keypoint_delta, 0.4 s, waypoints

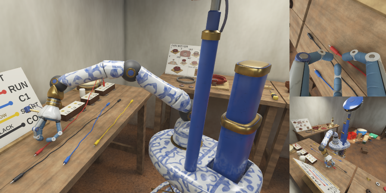R -408 506 690, -15 80 -58, 22 60 77, 23, tips 0 -19 133, 17 10 133, -17 10 133. Base. Camera 542, 1 39 92, 100 -3 0

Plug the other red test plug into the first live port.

R497526483503498497502499497t500500500i500500500m500500500 B500500500
